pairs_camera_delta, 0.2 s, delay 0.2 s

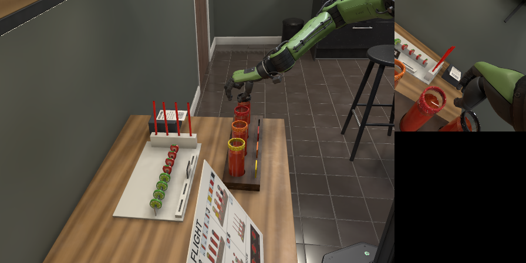R 142 -125 1336, -24 74 63, -95 -30 -1, 20, tips 14 29 124, 21 65 126, 4 64 125, -10 40 66. Base. Camera 1644, -6 -84 -55

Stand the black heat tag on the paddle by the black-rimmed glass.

position x=-87 y=+61 z=-24 rotation rx=-7.2 ry=-10.3 rz=+5.3 grip=-1 thumb thumb_x=+0 thumb_y=+0 thumb_z=+0 index index_x=+0 index_y=+0 index_z=+0 ring ring_x=+0 ring_y=+0 ring_z=+0 | base forward=+0 left=+0 turn_left=+0.0
